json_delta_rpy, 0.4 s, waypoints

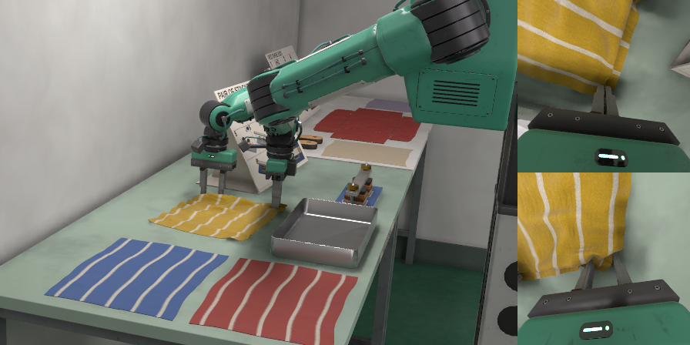R 631 -261 15, 0 1 -100, 100 -1 0, 37. L 456 -250 19, 0 -1 -100, 8 -100 1, 2. Base. Camera 57 1608 614, 23 -94 -26, -97 -25 6

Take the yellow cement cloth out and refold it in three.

{"right": {"position": {"x": 7.7, "y": -0.9, "z": 3.7}, "rotation": {"roll": 0.5, "pitch": 0.4, "yaw": 0.0}, "grip": 0.39}, "left": {"position": {"x": 0.0, "y": 0.5, "z": 0.2}, "rotation": {"roll": -0.2, "pitch": 0.0, "yaw": -0.1}, "grip": 0.01}, "base": {"forward": 0.1, "left": 0.1, "turn_left": 0.0}}
